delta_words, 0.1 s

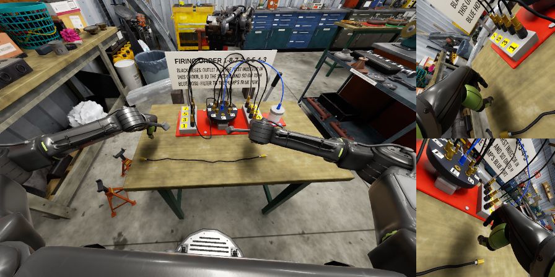R 210 488 429, 19 97 15, 21 -19 96, 15, tips 15 26 124, 15 67 125, 7 44 74, -10 41 66, -21 39 60. L -257 478 442, -18 98 7, -5 6 -100, 14, tips 15 -26 124, 15 -68 125, 7 -43 74, -10 -40 66, -21 -39 60. Base. Head 3 49. Camera 570, 0 76 65, 100 0 0

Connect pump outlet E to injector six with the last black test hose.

R right 17 down 7 near 16 tipnear 2 ccw 4 tipright 8 open 1t501500500i500500500m500500500r500500500l500500500 L left 15 down 10 near 25 cw 1 tipleft 8 open 1t500500500i500500500m500500500r500500500l500500500 B500500500 E499500
